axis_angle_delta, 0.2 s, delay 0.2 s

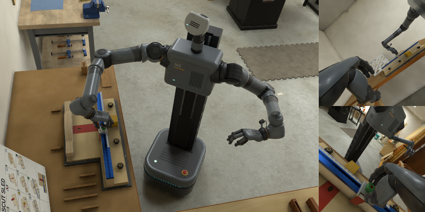R 515 -326 144, -1 2 -100, -63 78 2, 33, tips 17 22 124, 26 71 125, 6 71 125, -13 40 66. L 368 343 206, 38 -55 -74, -43 61 -67, 49, tips 17 -14 123, 27 -79 124, 6 -79 124, -13 -40 67. Base. Camera 1444 260 1454, -66 -20 -72, -37 92 8

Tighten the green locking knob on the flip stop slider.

right position: -0.3 -0.1 0.0; rotation: 0.02 0.00 -1.00 24.5; gripper: 0.7; thumb: 0.0 1.1 -0.1; index: -0.1 -1.2 -0.1; middle: 0.0 -0.8 -0.1; ring: 0.0 0.0 0.0
left position: 0.0 0.0 0.0; rotation: 0.62 -0.78 0.04 0.1; gripper: 4.9; thumb: 0.0 0.0 0.0; index: 0.0 0.1 0.0; middle: 0.0 0.0 0.0; ring: 0.0 0.0 0.0
base: 0.0 0.0 0.0
